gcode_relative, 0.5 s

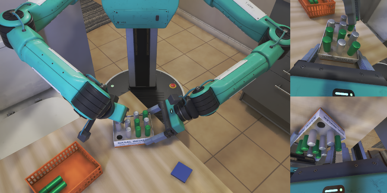R 624 -70 71, -47 19 -86, -38 -92 0, 17. L 641 24 24, 11 -85 -51, -99 -13 0, 97. Camera 1116 22 696, -68 0 -74, 0 100 0

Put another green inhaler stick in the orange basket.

T1 G91 G1 X30.2 Y-33.8 Z70.2 A-4.6 B-10.3 C-3.7 S13.1
T2 G91 G1 X0.0 Y0.0 Z0.0 A0.0 B0.0 C0.0 S92.2
